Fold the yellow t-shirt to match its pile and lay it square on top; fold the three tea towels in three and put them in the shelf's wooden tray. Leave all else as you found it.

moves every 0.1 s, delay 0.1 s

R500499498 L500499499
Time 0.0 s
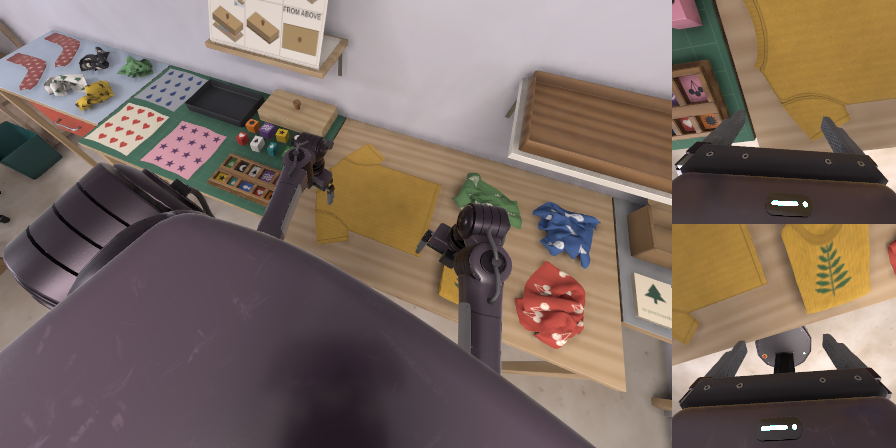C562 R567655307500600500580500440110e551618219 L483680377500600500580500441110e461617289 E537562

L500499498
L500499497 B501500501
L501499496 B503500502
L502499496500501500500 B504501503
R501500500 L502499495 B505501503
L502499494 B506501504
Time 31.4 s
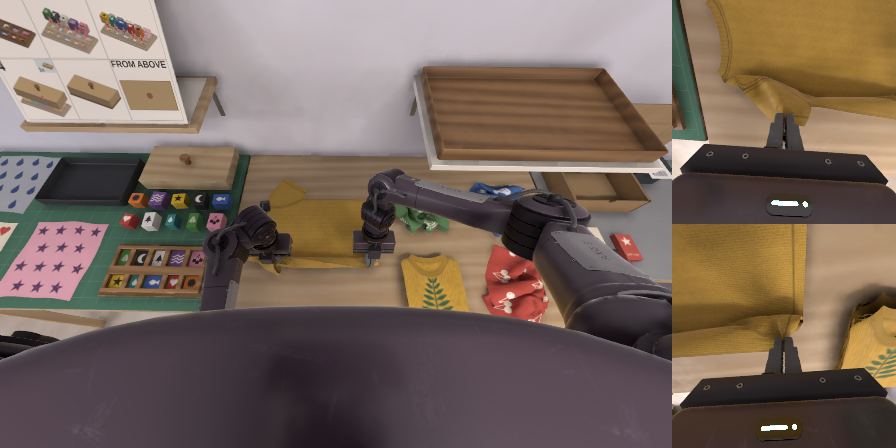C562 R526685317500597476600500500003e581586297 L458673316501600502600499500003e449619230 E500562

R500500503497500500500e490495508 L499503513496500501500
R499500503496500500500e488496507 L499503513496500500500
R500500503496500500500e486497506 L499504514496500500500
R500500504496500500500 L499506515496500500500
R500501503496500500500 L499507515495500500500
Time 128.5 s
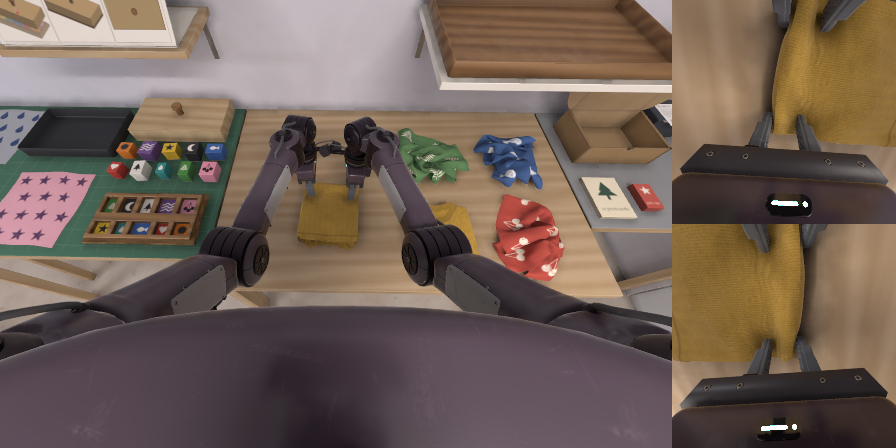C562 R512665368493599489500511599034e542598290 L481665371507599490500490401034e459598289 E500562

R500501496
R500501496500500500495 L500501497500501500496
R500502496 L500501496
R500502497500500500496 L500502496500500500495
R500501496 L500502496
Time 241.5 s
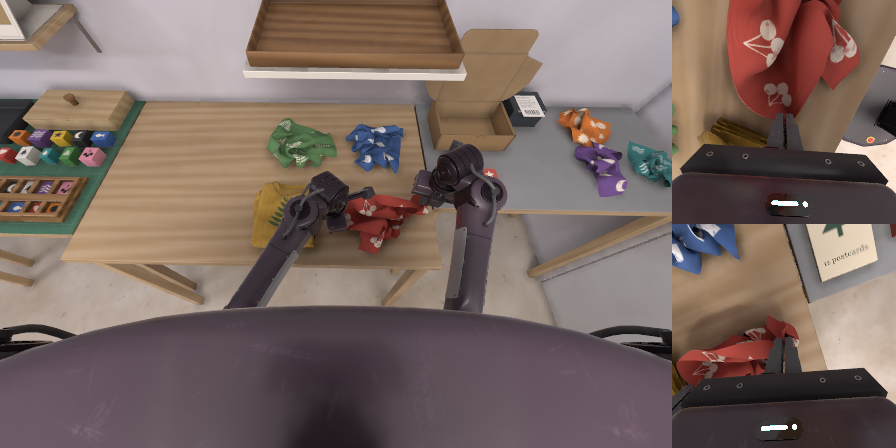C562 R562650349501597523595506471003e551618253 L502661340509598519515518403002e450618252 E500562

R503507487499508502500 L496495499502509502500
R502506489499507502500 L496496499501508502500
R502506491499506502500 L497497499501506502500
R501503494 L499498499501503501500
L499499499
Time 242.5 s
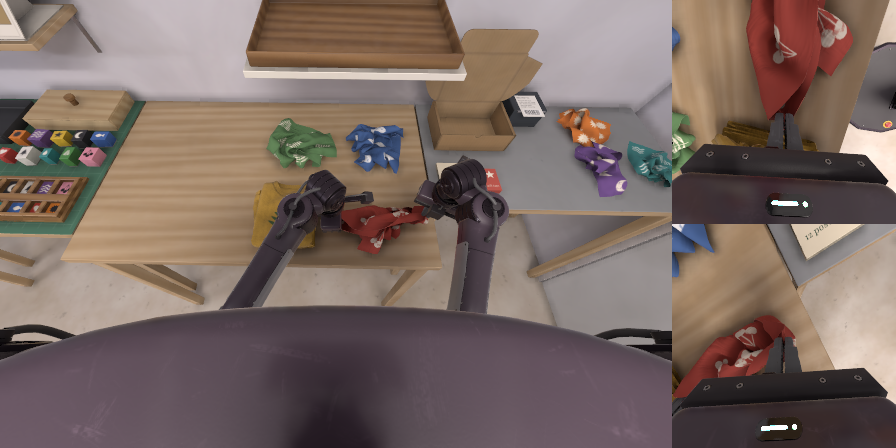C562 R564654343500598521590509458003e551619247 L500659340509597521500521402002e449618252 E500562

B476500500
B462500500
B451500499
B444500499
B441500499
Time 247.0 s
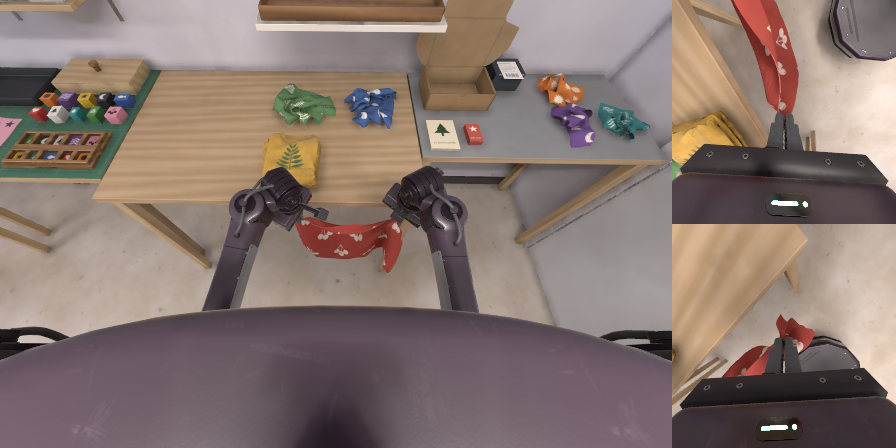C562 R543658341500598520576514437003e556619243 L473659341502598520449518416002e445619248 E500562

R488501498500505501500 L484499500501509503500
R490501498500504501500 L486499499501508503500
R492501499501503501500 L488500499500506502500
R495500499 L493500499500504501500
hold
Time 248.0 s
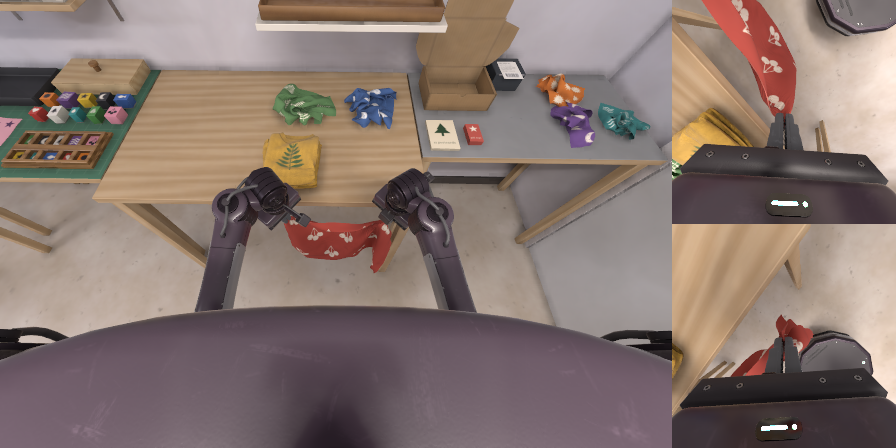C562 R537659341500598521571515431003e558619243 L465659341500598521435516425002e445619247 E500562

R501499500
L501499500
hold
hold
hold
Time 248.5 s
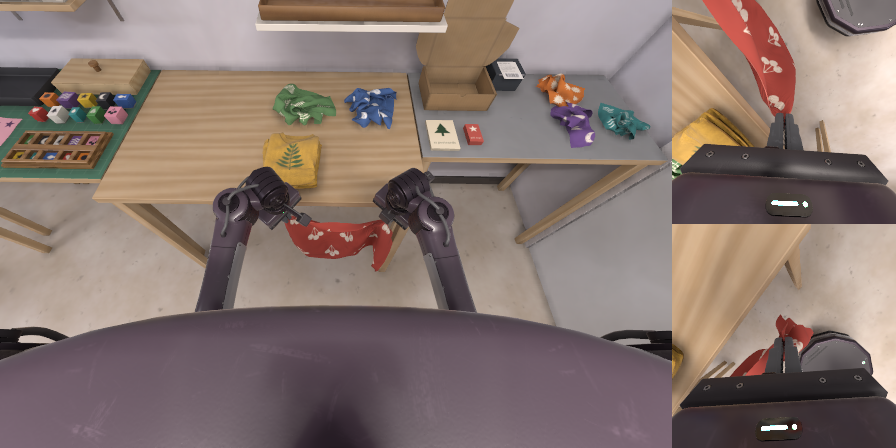C562 R537659341500598521571515431003e558619243 L465659341500598521435516425002e445619247 E500562

hold
B500503500
B500509500
B500517500
B500525500
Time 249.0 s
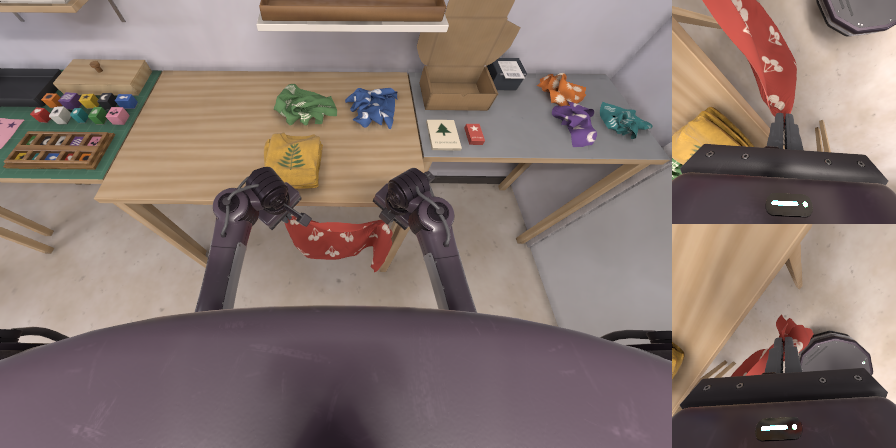C562 R537659341499598521571515431003e558619243 L464659341500598521435516425002e444619247 E500562

R496499499 B500532500
B500539500
B500545500
B500550500
B500555500
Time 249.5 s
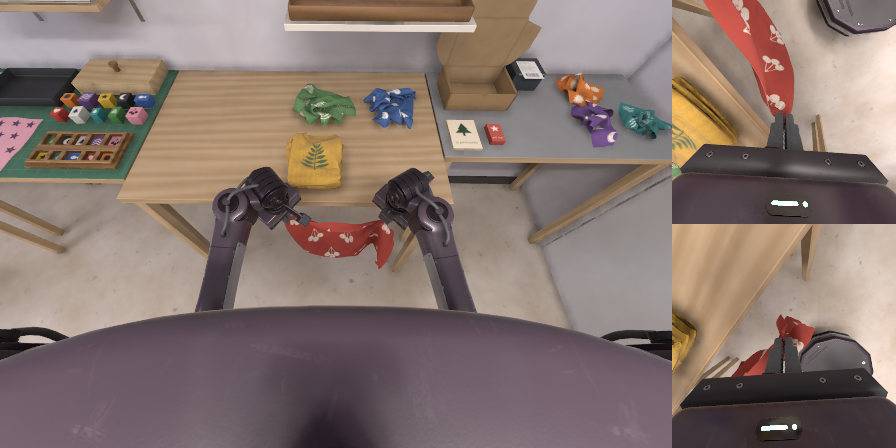C562 R537659341500598521571515431003e561619244 L465659341500598521435516425002e447619247 E500562

B500559500
B500562500
B500564501
B500565501
B500566500
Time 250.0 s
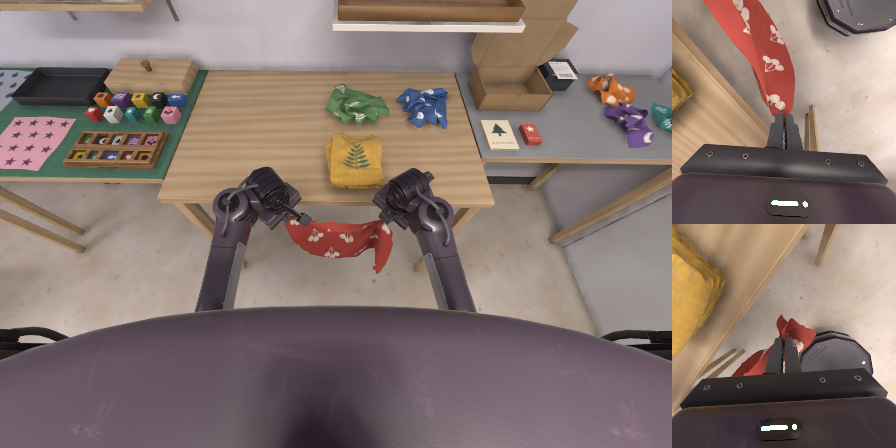C562 R537659341500598521571515431003e562619243 L465659341500598521435516425002e449619247 E500562

B500566500
B500564500
B500562500
B500559500
B500555500
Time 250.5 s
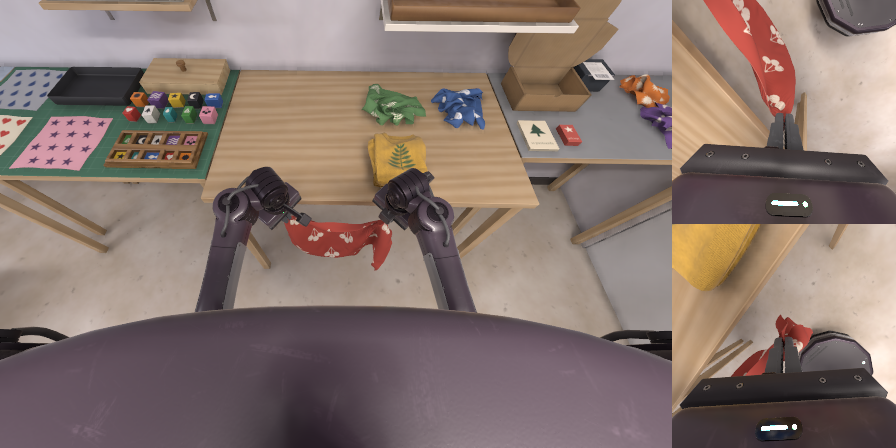C562 R538659341500598521571515431003e562619243 L465659341500598521436516425002e449619247 E500562

B500550500
B500545500
B500539500
B500532500
B500525500
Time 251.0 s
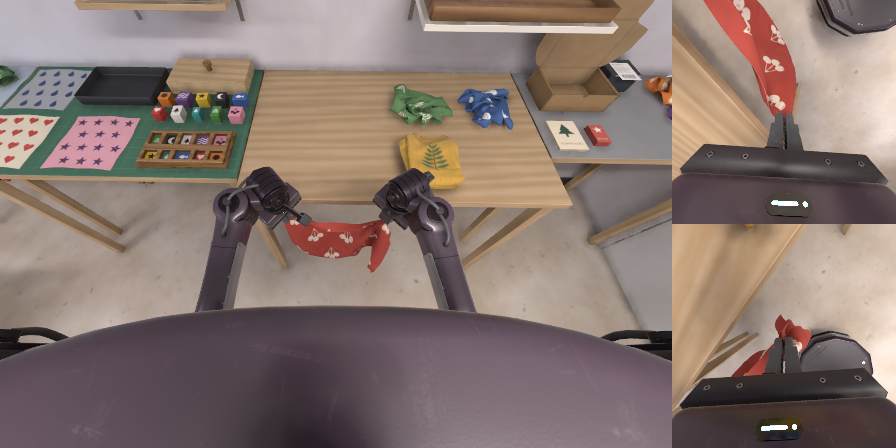C562 R538659341500598521571515431003e561619243 L465659341501598521436516425002e448619247 E500562

B500518500
B500511500
hold
hold
hold
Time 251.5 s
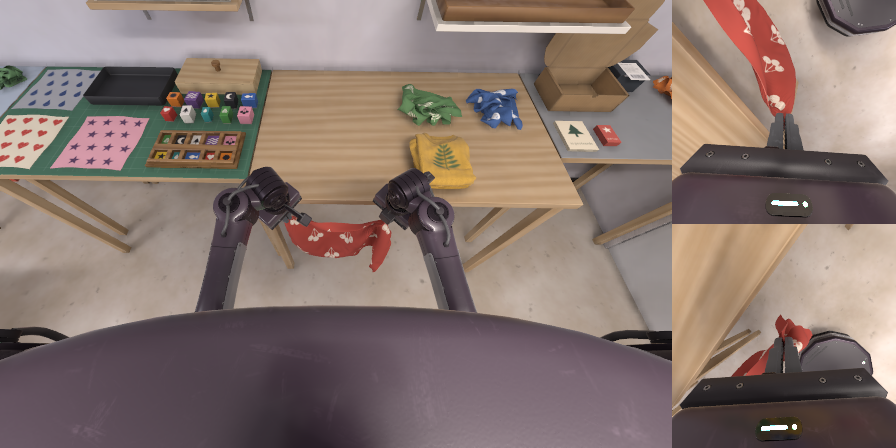C562 R538659341500598521571515431003e559619243 L465659341500598521436516425002e446619247 E500562

hold
hold
hold
hold
hold
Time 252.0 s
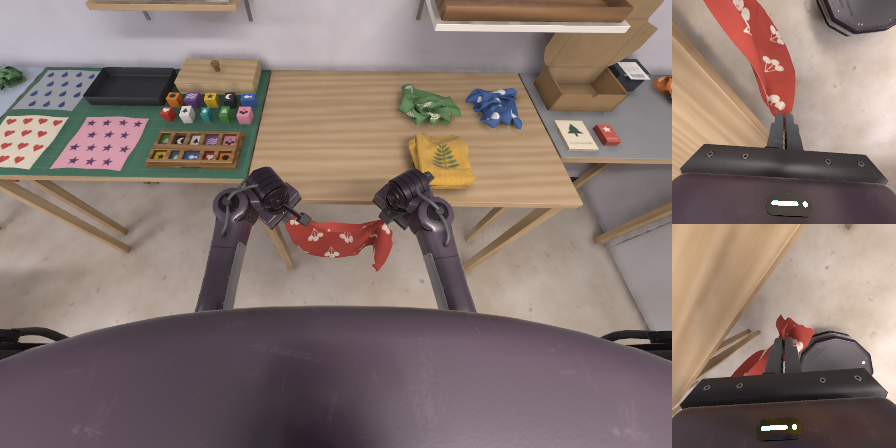C562 R537659341500598521571515431003e559619243 L465659341500598521436516425002e445619247 E500562

hold
hold
hold
hold
hold
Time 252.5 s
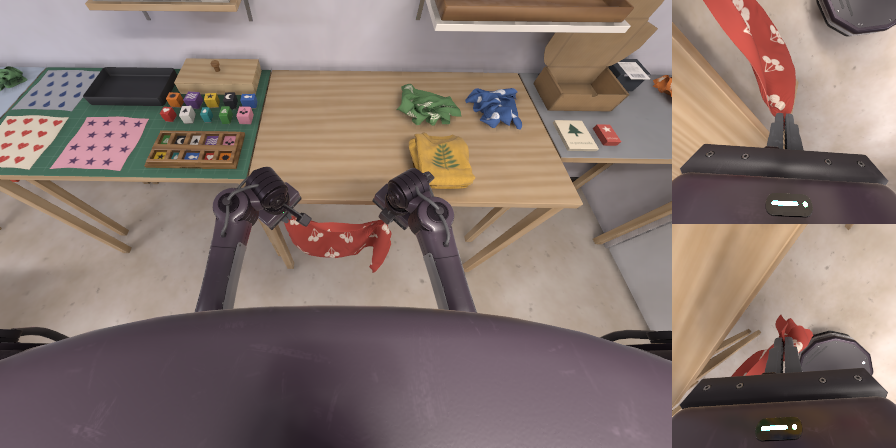C562 R537659341500598521571515431003e558619244 L465659341500598521436516425002e445619247 E500562

hold
hold
hold
hold
hold
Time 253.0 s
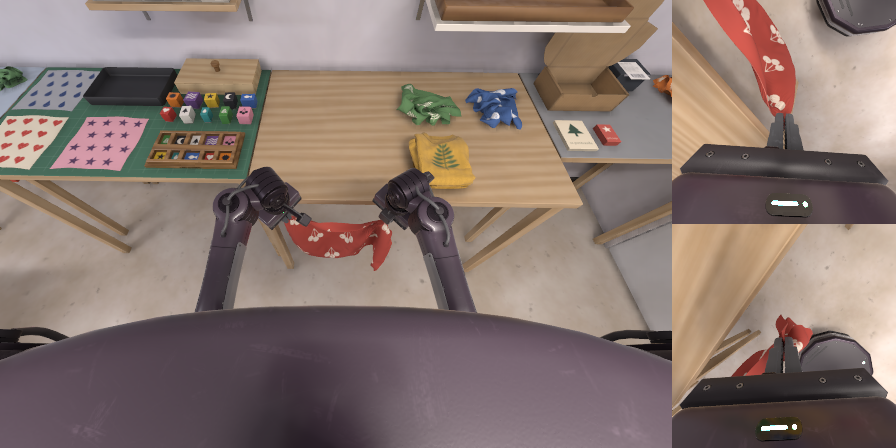C562 R537659341500598521571515431003e558619243 L465659341500598521436516425002e445619247 E500562

hold
hold
hold
hold
hold
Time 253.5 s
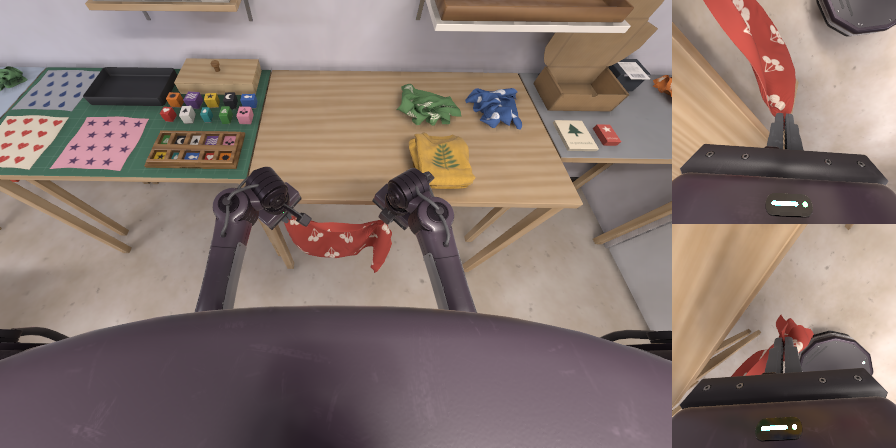C562 R537659341500598521571515431003e558619243 L465659341500598521436516425002e445619247 E500562

hold
hold
hold
hold
hold
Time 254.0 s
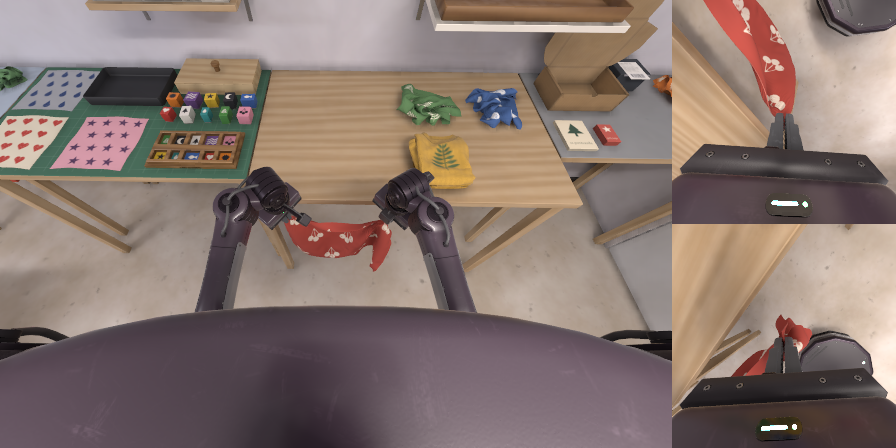C562 R537659341500598521571515431003e558619243 L465659341500598521436516425002e445619247 E500562

hold
hold
hold
hold
hold
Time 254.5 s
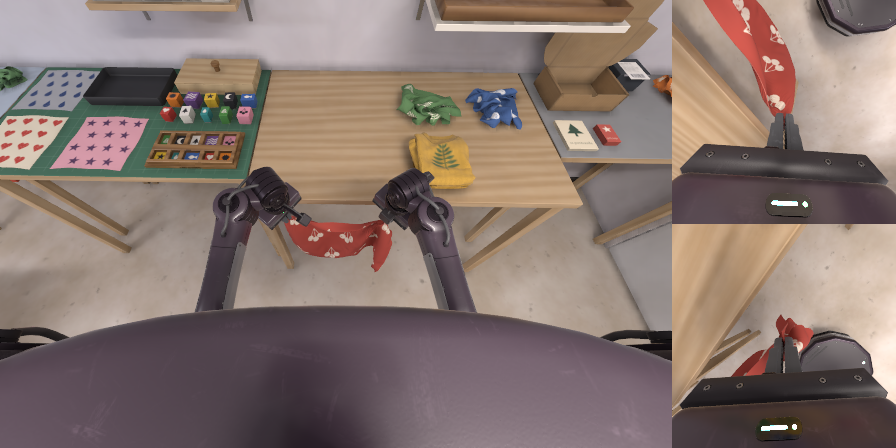C562 R537659341500598521571515431003e558619243 L465659341500598521436516425002e445619247 E500562

hold
hold
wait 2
R500501502 L500501502
R501504506 L499504506
R501505508 L499505509
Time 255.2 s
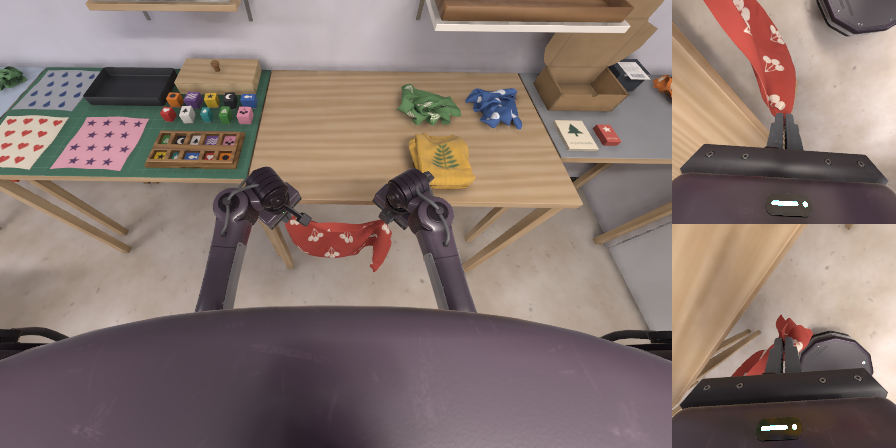C562 R537660342500598521571515431003e558619244 L465660342500598521435516425002e445619248 E500562

R501506509 L499505510
R501505508 L499505508
R501504506 L498504506
R501502503 L499502503
L500500500
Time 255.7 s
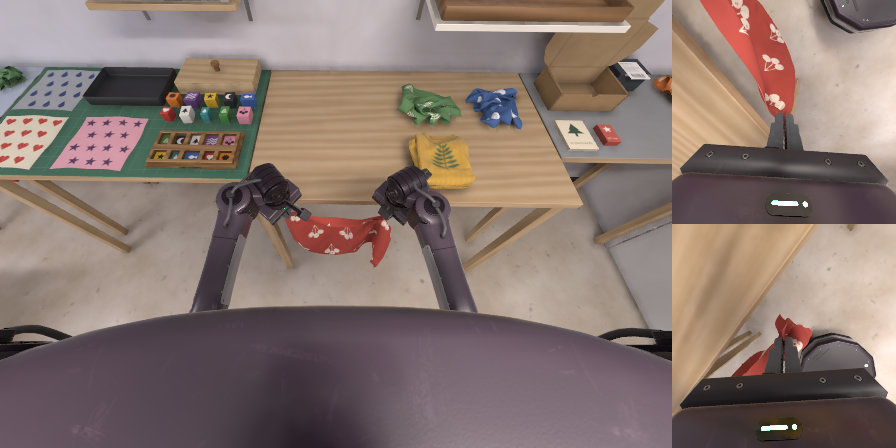C562 R538663346500598521571515431003e559619248 L464663347500598521435516425002e442618252 E500562

hold
hold
hold
hold
B501500500
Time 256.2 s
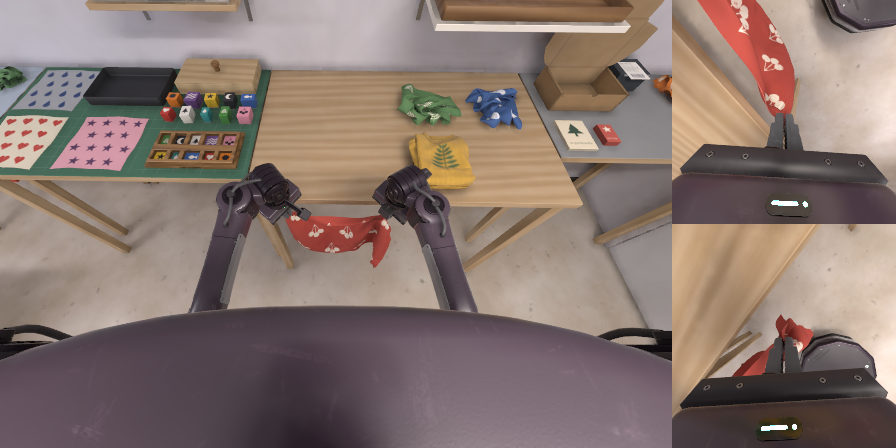C562 R538663347500598521571515431003e559619248 L464663347500598521435516425002e442618252 E500562

B505500500
B512501500
B520501499
B528502499
B534503500
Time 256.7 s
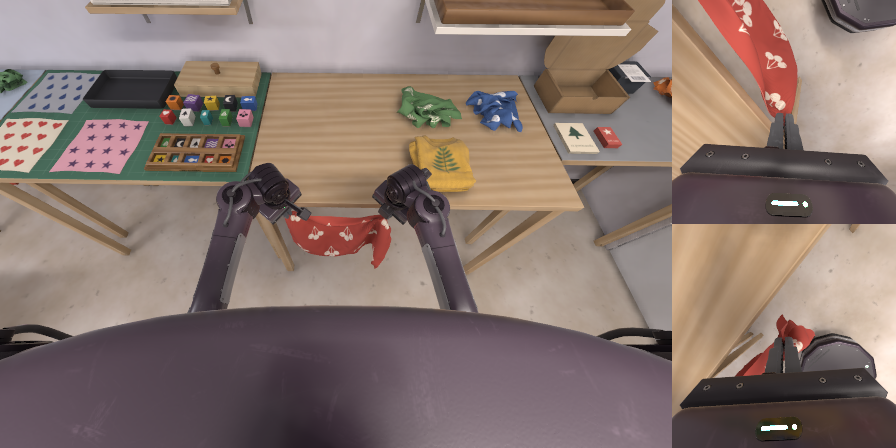C562 R538663348500598521571515431003e559619250 L464663348500598521436516425002e442618254 E500562

B539503500
B543503499
R500499498500501500500 B546503499
B549504499
R500499499 B551504499
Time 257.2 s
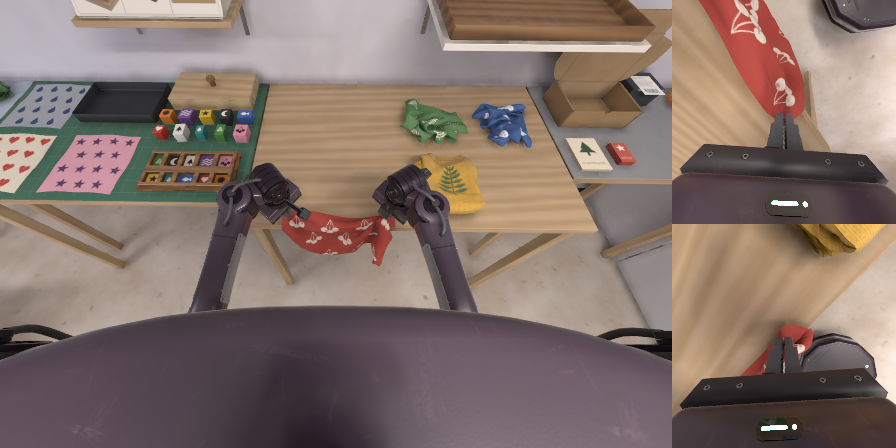C562 R538663347500598521570515431003e559619249 L464663347500598521435516425002e442618253 E500562

B552504499
B552504499
B551504499
B548503499
B545503499
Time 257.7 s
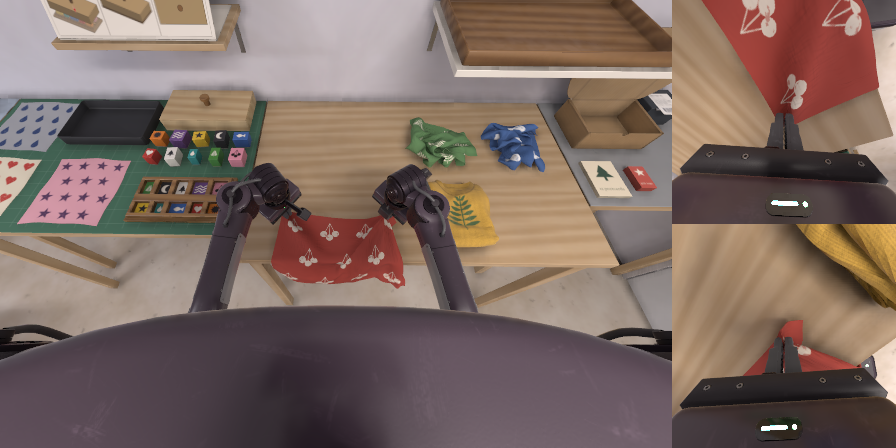C562 R538663347500598521570515430003e559619248 L464663347500598521435516425002e442618252 E500562

B541503499
B536503499
B530502500
B523502500
B516501500
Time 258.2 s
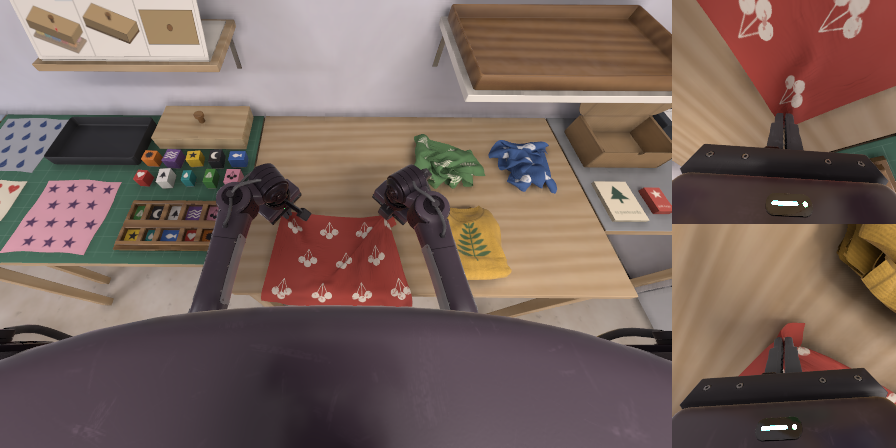C562 R538663346500598521570515430003e559619247 L464663346500598521436516425002e442618251 E500562

B509501499
hold
hold
hold
hold
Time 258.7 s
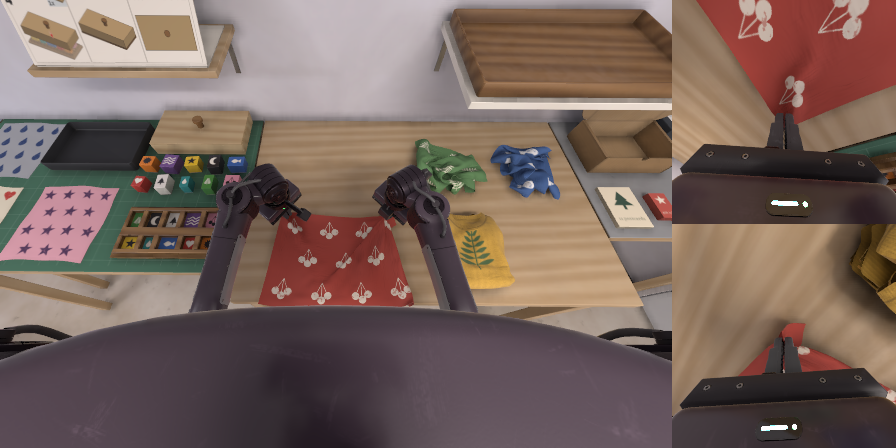C562 R538663346500598521570515431003e559619248 L464663347500598521435516425002e442618252 E500562

hold
hold
hold
hold
hold
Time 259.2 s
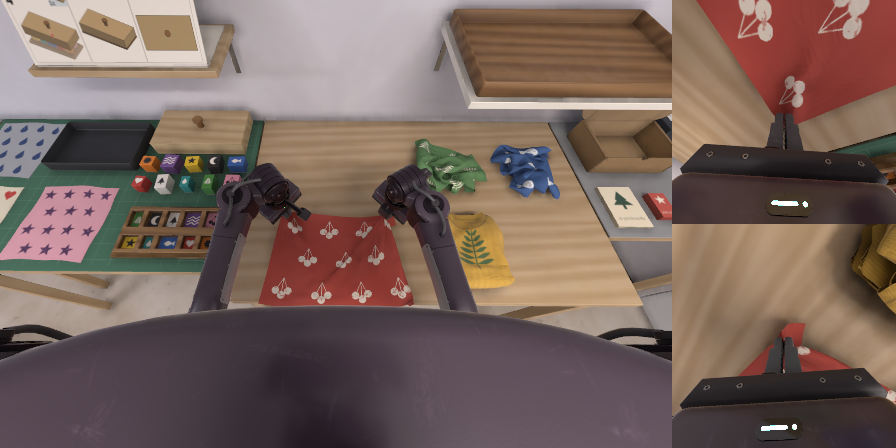C562 R538663347500598521570515431003e559619248 L464663347500598521435516425002e442618252 E500562

hold
R500501503 L500502503
R500503507 L499504507
R500504510499500500500 L498505511499500500500
R499505512499499500500 L499506512
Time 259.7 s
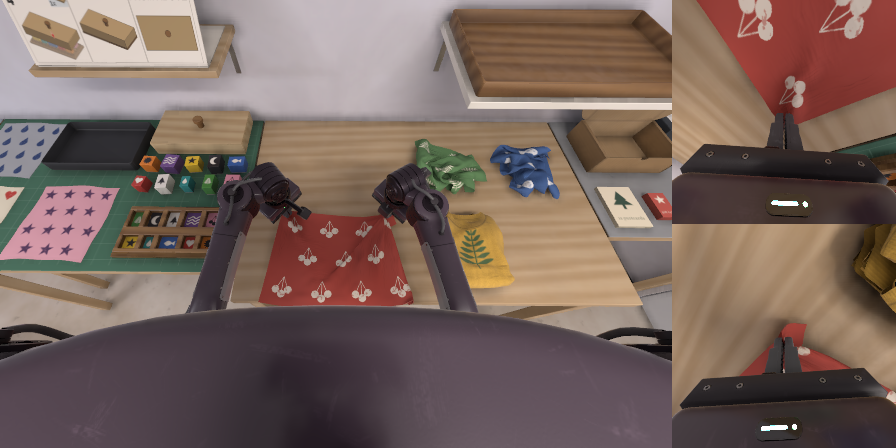C562 R538664349500598521570515430003e559619250 L464664349500598521436516425002e441618254 E500562

R499505513499499500500 L499507513499499500500
R499505513 L499507513
R499505512499500500500 L499507512
R500505511 L499506511499500500500
R500503510 L499505510
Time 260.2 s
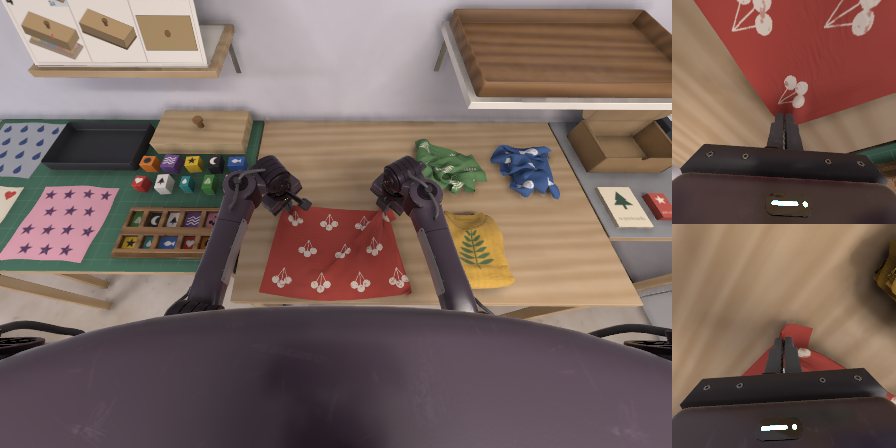C562 R538667356500598518571513431003e558617258 L463668356500598519436514424002e439616262 E500562

R500503508500500500500 L499504508
R500501504 L499502504
hold
hold
hold
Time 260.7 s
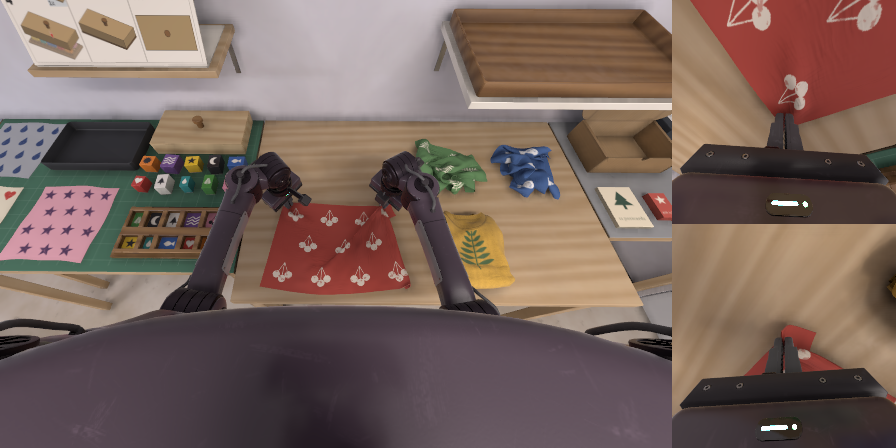C562 R537669359500598518571512431003e558616262 L463670360500598518436514424002e439614266 E500562

hold
R500500500500500500510
R500500500500500500506
hold
R501499499
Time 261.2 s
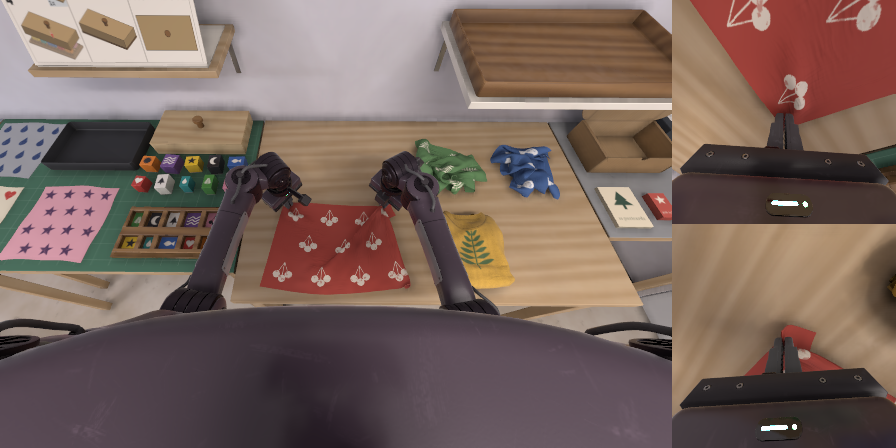C562 R537669360500598518571512431003e558616262 L463670360500598518436514424002e439614266 E500562

R501499499500500500511
hold
R500498500500500500517
R501498500
R501498500500499500514
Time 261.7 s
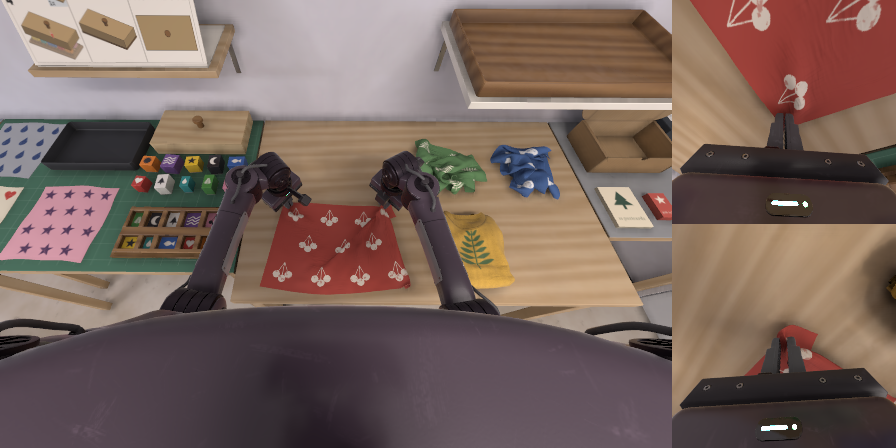C562 R538669360500598518571512431017e558616262 L463670360500598518436514424002e439614266 E500562

R502496500
R502492500500498500506
R502489500500497500500
R503487501500497499504
R504486500500497499500
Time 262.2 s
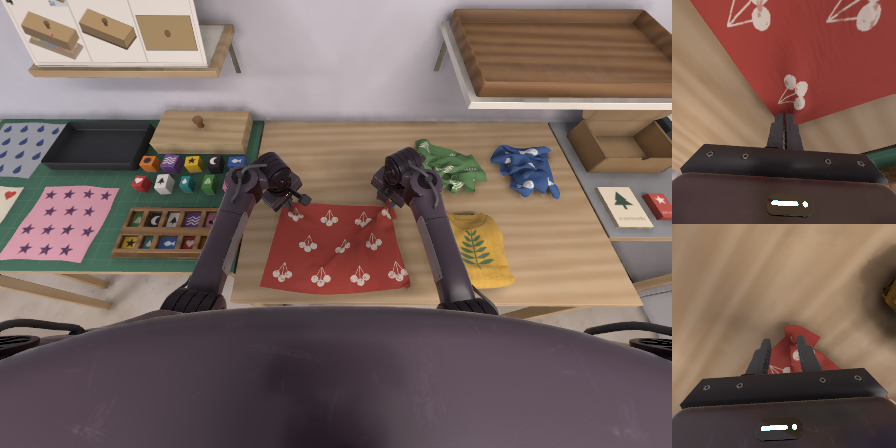C562 R539666360500598517574512433037e557615263 L463670360500598518436514424002e439614266 E500562

R504485499501496499500
R505485498501494499500
R506484496501493499500
R507483495501493499500
R508482494501493498503
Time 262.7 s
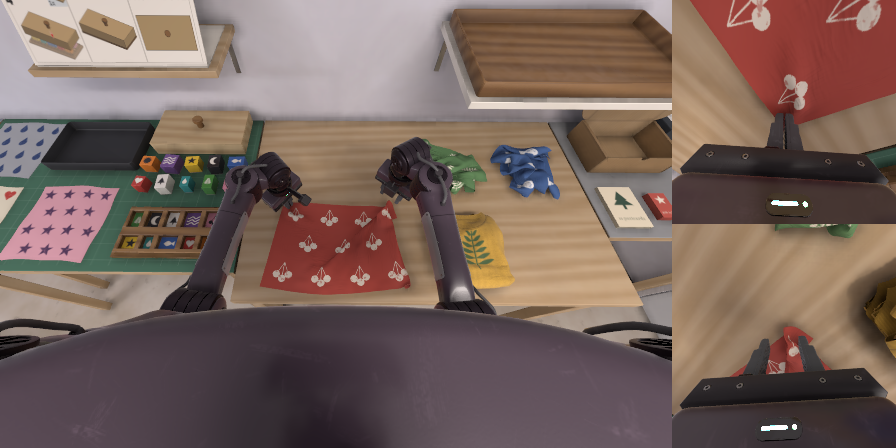C562 R541658360500598519580511441041e556616262 L463670360500598518436514424002e439614266 E500562

R510481493501493498500
R510481493502493499500
R508486494501494499500
R504493496
hold
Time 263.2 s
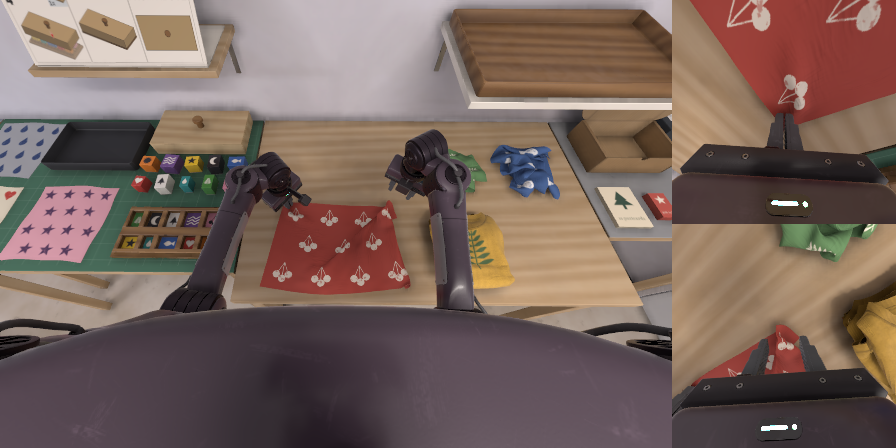C562 R546648357500598521587511452044e553616260 L463670360500598518436514424002e439614266 E500562

hold
hold
hold
R498500500 L499499499500500500510
R496500501501500500500 L499499500500500500512
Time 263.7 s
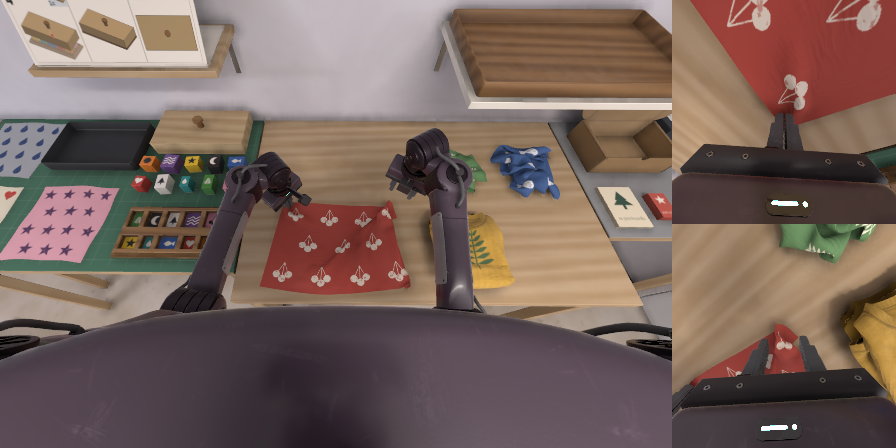C562 R546648357500598521587510452044e553616260 L463670360500598518436514424002e439614266 E500562

R496500502501499500500 L499499501
R496500501 L499499501500500500519
R495500502501499500500 L498499500
R494501502 L498499500500499500507
R494501502501499500500 L498498500
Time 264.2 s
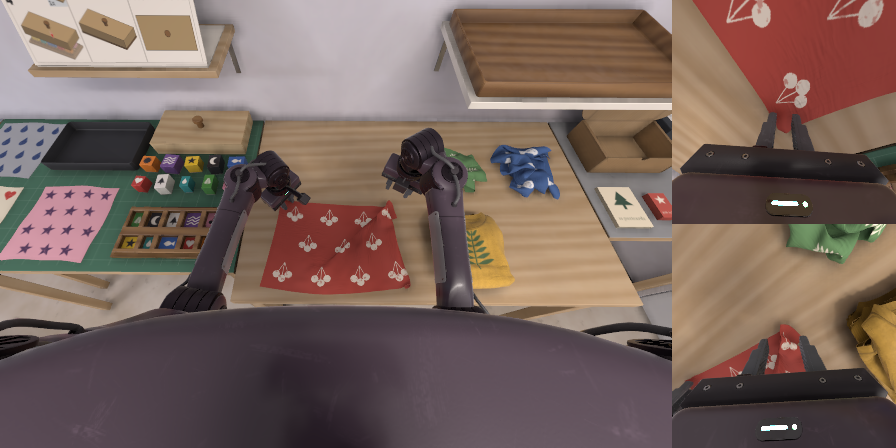C562 R543649359500598522588511454044e553616260 L462670361500598518437513424027e439614267 E500562

R494501502 L499496500500499500507
R494501503501499499500 L499494500500499500500
R493500503 L499493500500498500505
R492500503501498500500 L498492500500497499500
R493501503502498500500 L498491499500496499500
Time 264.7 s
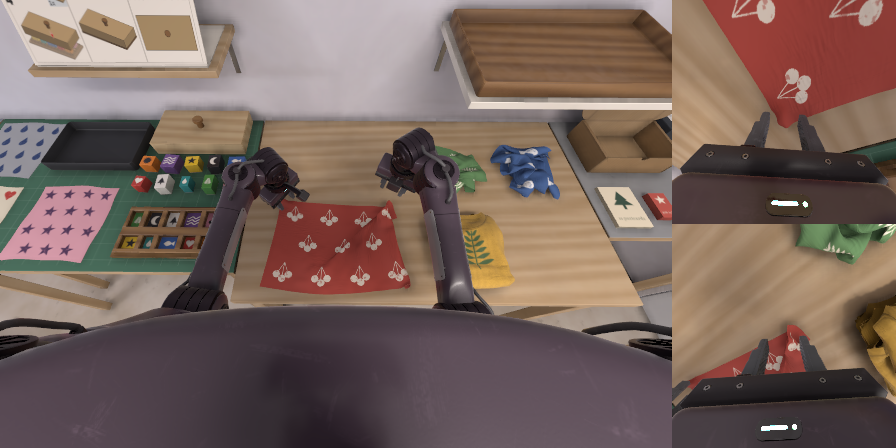C562 R540649361500597523589510455044e555616262 L461668361500598517439513422040e440614267 E500562

R493501503 L498489495501493499500
R493501503501499500500 L497487492501489498503
R492501503501498500500 L497485489501487497500
R492501503 L497485485501488498500
R492500503501499500500 L497485483501488498500
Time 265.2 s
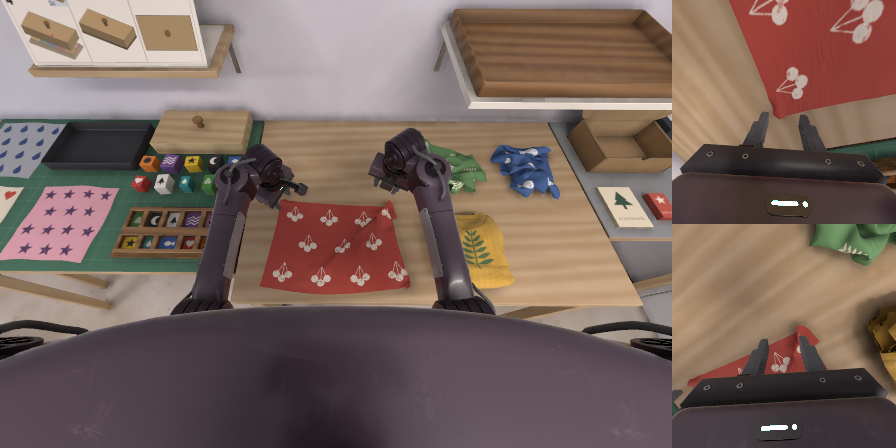C562 R535651363500597525590511458044e556615263 L460661358500598519455517413043e443615263 E500562

R492501503502499499500 L497486482501487498503
R492501503502498499500 L499488481501488498500
R493501503 L499491480501488498500
R493501503501499500500 L499494480501486497500
R492501503501499500500 L500496480501485496500
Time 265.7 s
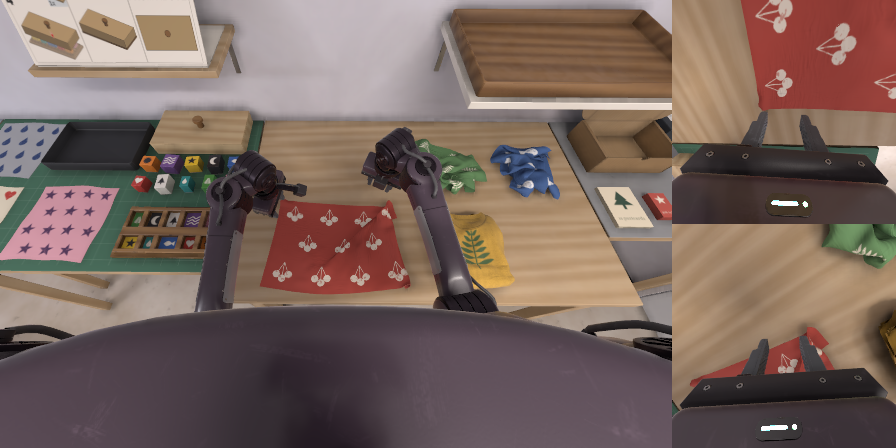C562 R531651365500596527591511461044e557614266 L459655348500598521477520405046e446618252 E500562

R493500503501499500500 L501497479501485496500
R493500503501499500503 L501497477501485497500
R493501503501498500500 L501497476501484497500
R494501502 L501498475501484496500
R494500502501499500500 L500498473501485496500
